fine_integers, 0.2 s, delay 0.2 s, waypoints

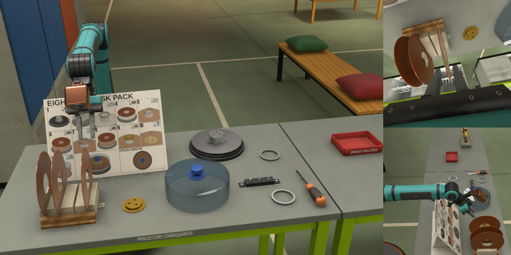R 768 242 225, 54 18 -83, -31 95 0, 26. Base. Camera 1765 792 814, -86 -18 -47, -19 98 -3
76843,24158,22500,-4049,25139,1257,2622,0,0,0

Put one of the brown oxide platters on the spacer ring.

77470,23997,21650,-4026,25103,1249,2622,0,0,0
